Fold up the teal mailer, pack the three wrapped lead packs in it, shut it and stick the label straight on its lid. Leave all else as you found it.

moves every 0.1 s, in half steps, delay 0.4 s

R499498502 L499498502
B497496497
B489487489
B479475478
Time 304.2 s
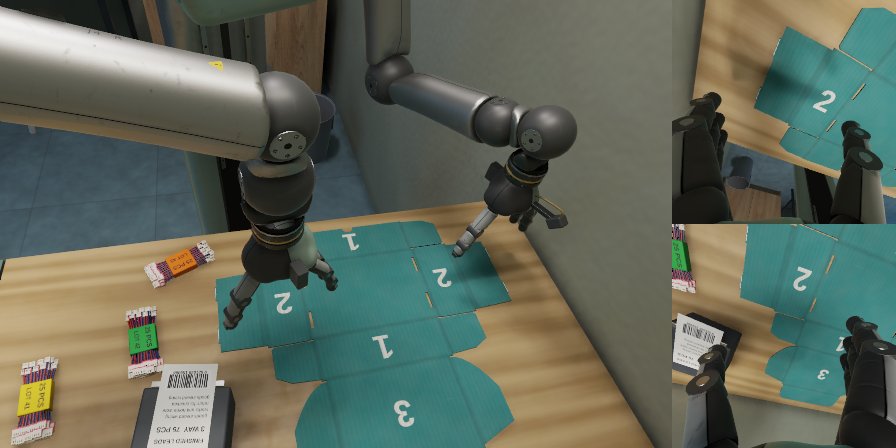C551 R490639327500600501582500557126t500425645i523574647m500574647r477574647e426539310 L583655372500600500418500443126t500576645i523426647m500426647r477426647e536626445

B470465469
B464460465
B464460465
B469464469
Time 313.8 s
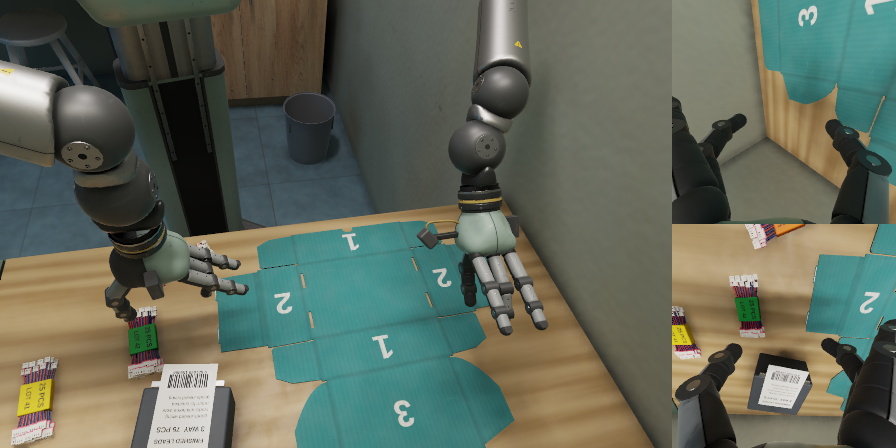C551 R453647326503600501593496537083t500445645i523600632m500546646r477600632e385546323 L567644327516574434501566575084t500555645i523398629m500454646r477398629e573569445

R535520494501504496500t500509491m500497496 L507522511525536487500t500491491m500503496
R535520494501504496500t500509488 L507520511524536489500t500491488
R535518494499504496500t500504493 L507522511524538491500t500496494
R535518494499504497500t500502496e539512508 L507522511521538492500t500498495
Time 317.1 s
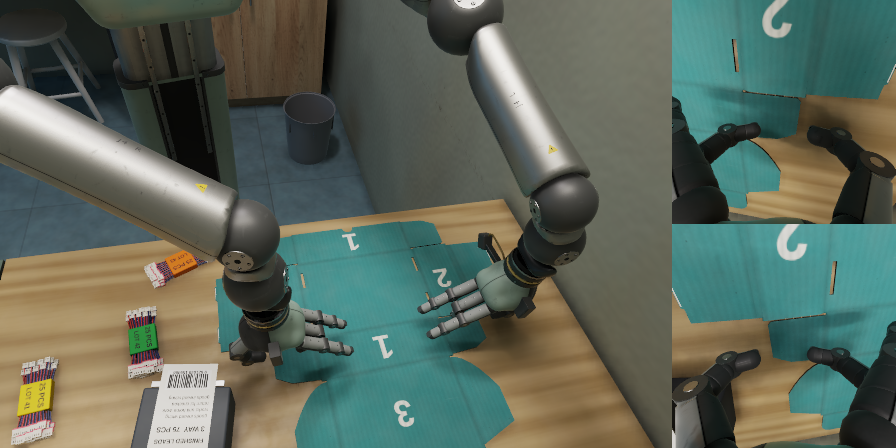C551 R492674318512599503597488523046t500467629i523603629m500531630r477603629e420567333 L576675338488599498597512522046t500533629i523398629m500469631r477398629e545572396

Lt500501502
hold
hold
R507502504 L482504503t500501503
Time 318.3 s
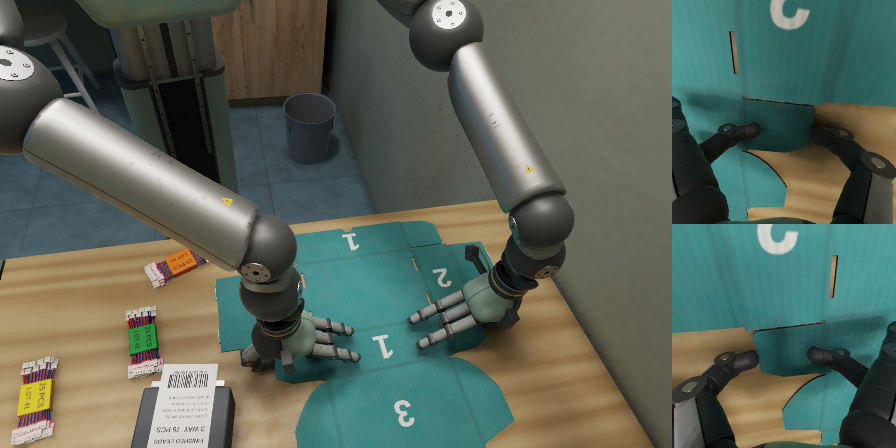C551 R496678318511599502597489523049t500464630i523603629m500531630r477603629e426570337 L573679336489599498597511522050t500536630i523398629m500469631r477398629e543574396

R517466507t500509497 L473466500t500491497
R522470509503504499500t500509497 L471470499499504502500t500490497
R527472508503508499500t500510496e527486515 L467472498497510501500t500490497
R531474508503512497500t500511496 L463476499497516501500t500489497
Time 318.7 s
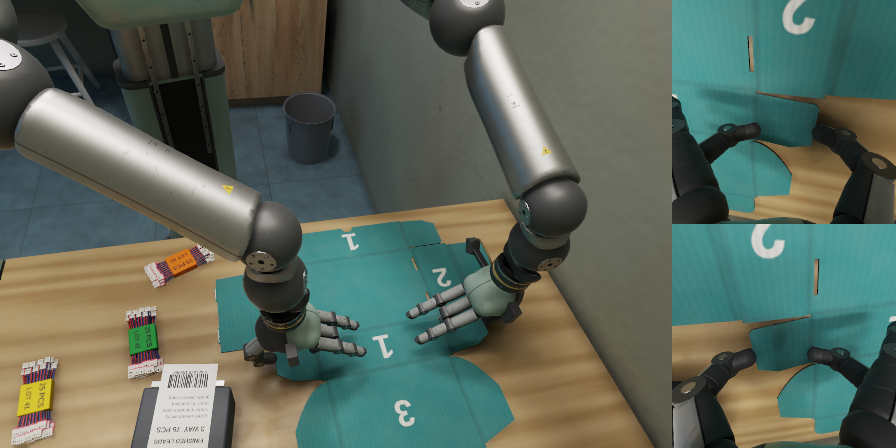C551 R497672318511599502597489523051t500462632i523603629m500531630r477603629e425568335 L571673336489599498597511523052t500538632i523398629m500469631r477398629e548570399

R533480508503516497500 L458482500499518504500t500489497
R534484506504518495500t500509499 L458486500498518508500t500490498
R532490506505518491500 L458492500497520510500t500491499
R532500504506522487500t500504502 L458504502496522511500t500495501
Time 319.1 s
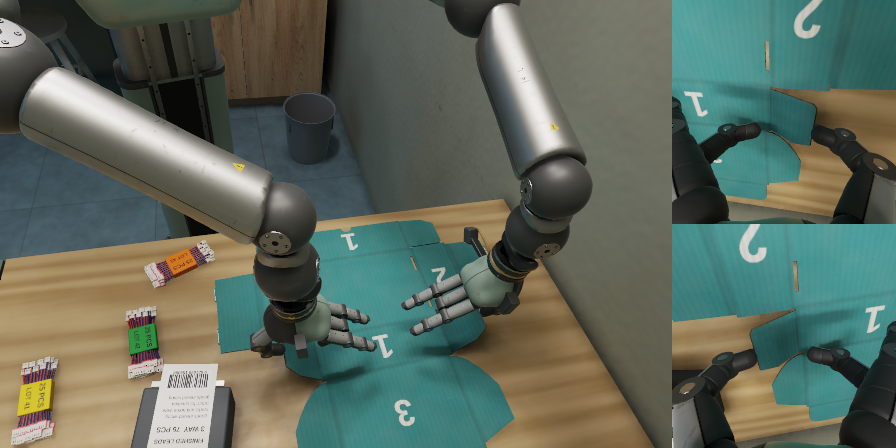C551 R501665319511599502598489517048t500465628i523603629m500531630r477603629e429563337 L567666336490599497598510517049t500536630i523398629m500469631r477398629e554564403

R533512502508526488500t500501503 L457512504493526515500t500498503
R537518501508526488500t500498504 L450518506493528517500t500502504r500493494
R533522502508524488500t500494506 L460524507494524513500t500505506
R532516504509524486500t500494503 L465516500490524512500t500505503r500499499
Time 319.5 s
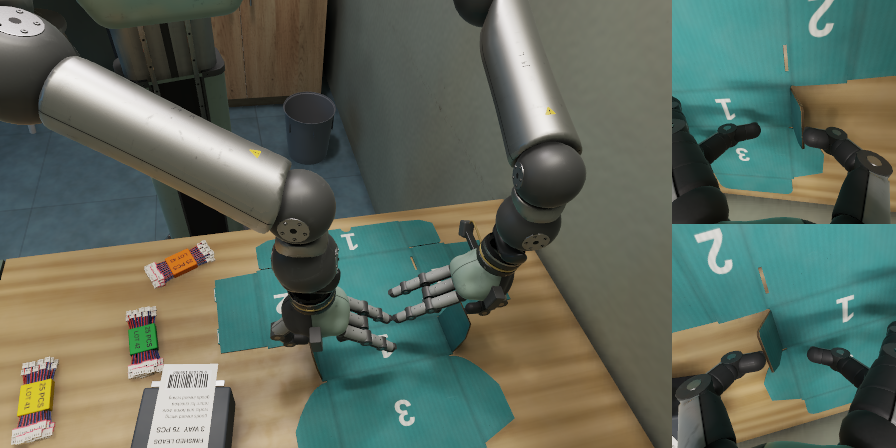C551 R508661320515599504599485505039t500473625i523602630m500531630r477603629e431563338 L561663335486599496599514505040t500526625i523398629m500469631r477400632e555563405

R526516504509524486500t500494503 L466516502490524514500t500505502
R522520505509518486500 L468518503491518514500t500505502
R521524506507510485500t500496501 L471522499493510515500t500505501
R519528506505504483500 L473528498495504517500t500504501
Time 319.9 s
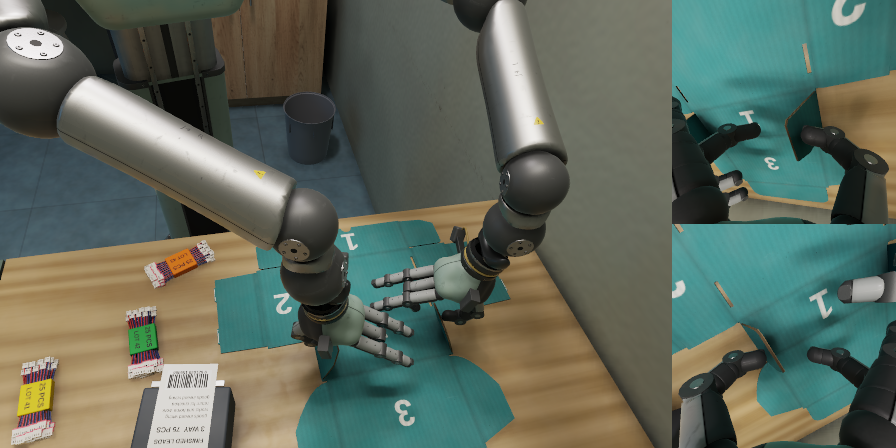C551 R517666320526596507595476483041t500471629i523602629m500531630r477603629e433569341 L551667335474596494595524483041t500528630i523398629m500469631r477397629e556565406

R517528507503502484500 L478528497495500515500
R507518504501500490500 L486516498497498510500t500502500
L492502500
hold
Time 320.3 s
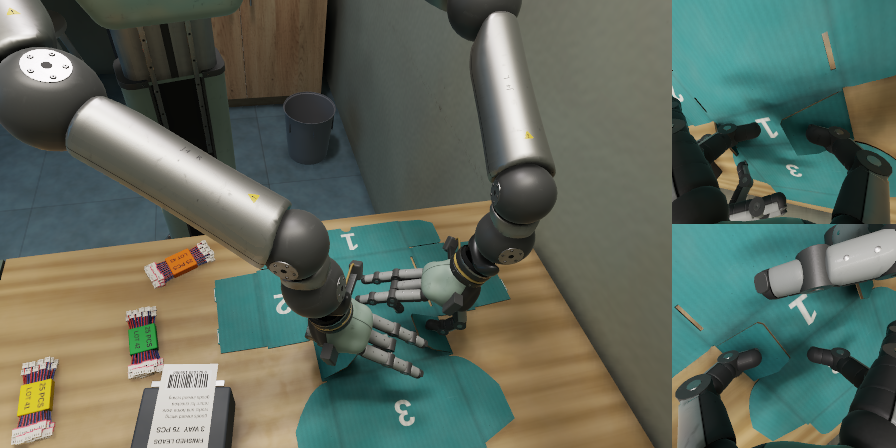C551 R523671321537593509590467473046t500467631i523602629m500531630r477603629e432576343 L545672335463592492590534472046t500533631i523398629m500469631r477397629e555570406

L495500503
hold
hold
R494466500 L499468504t500500501
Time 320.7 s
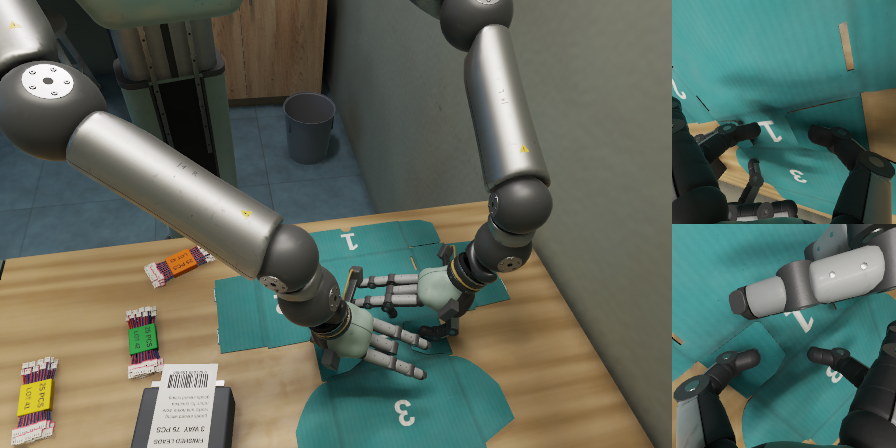C551 R524673321541591509589463473046t500466630i523602629m500531630r477603629e431578343 L544674334459591491589537473048t500534630i523398629m500469631r477397629e554572405

R488432498 L505434504
R478416495e462454461 L515418507
R470422497t500501499e463456464 L522422511501502498500t500499499
R454444499500500508500t500501498e472462475 L536442519503502490500t500498498
R442464499497500518500 L551462526505500483500
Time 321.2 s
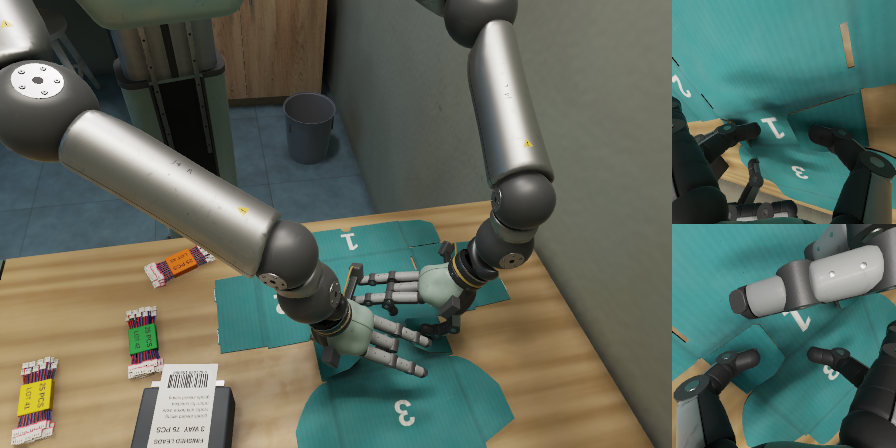C551 R523667320541591509589463473047t500466631i523602629m500531630r477603629e428575339 L545668334459591491589537473048t500534631i523398629m500469631r477397629e556569408

R431478500495500524500 L559478533505500476500
R426486509494498525500 L559486541506498475500
R431488541492490519500 L541488563508490481500e527478542
R441490576493480510500 L519488581507480490500e536482568
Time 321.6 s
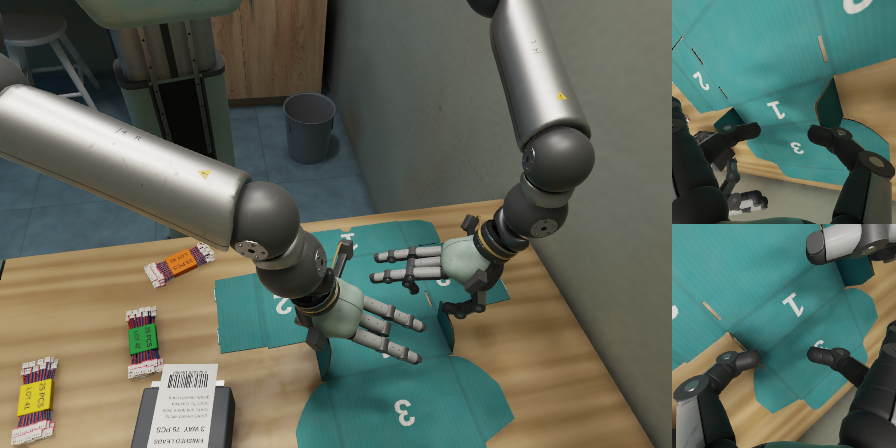C551 R514654320535593508591468473046t500467629i523602629m500531630r477603629e420566332 L553655338465593492591531473046t500533630i523398629m500469631r477397629e561560411

R444492594494476506500 L509494595508476494500
R447498597494474505500 L507500594508476496500
R449512591494474505500e485506495 L504516589506476495500
R451522590494476505500e498506499 L501528586506474495500
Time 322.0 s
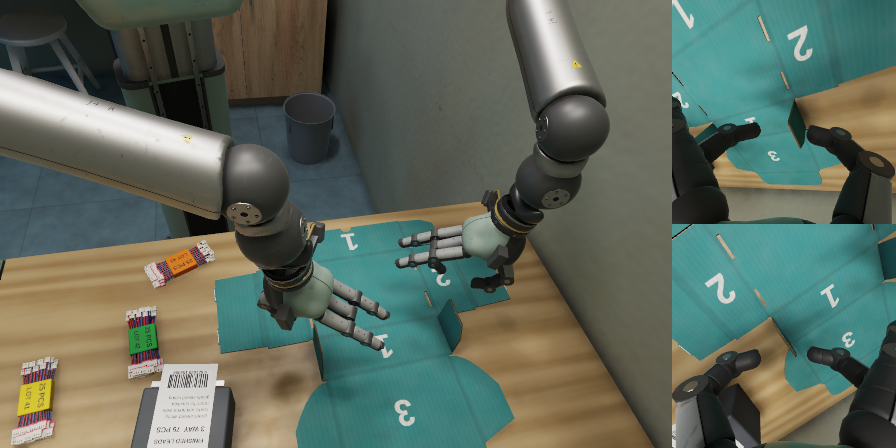C551 R501652326523597505595479479046t500467629i523602629m500531630r477603629e415562330 L563654348478597495596521479046t500532629i523398629m500469631r477397629e565556418

R455534586496476505500 L497538583506476495500
R457542585496476505500 L495540578506476495500
R462542576496478505500 L495540572506478495500
R468538563496480505500 L496534561504482495500
